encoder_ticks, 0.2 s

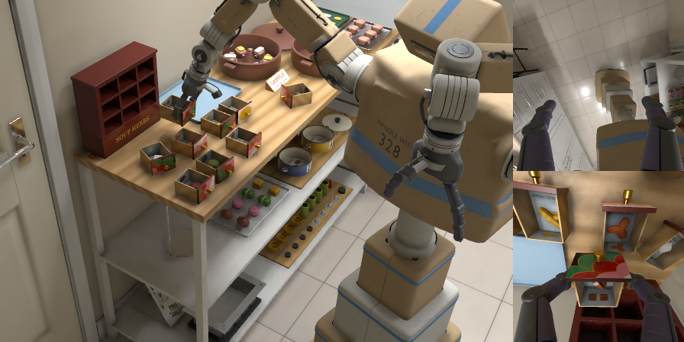R joints -18 134 -56 103 -7 7 90, 205 -724 109, 12 -34 -93, 94 33 0, 62, tips 0 -39 146, 0 39 147. L joints 163 -1 -146 78 -66 80 -123, 365 187 418, 0 0 -100, 0 -100 0, 126, tips 0 75 146, 0 -74 147. Torso joints 548. Base. Camera 1161 578 1158, -55 -56 -62, -73 68 4
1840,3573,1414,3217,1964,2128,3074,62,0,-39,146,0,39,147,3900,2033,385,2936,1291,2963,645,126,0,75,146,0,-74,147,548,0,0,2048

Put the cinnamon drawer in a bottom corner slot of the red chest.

1803,3534,1449,3116,1960,2176,3061,47,0,-21,142,0,12,141,3901,2032,384,2937,1291,2965,644,126,0,75,146,0,-74,147,548,0,0,2048
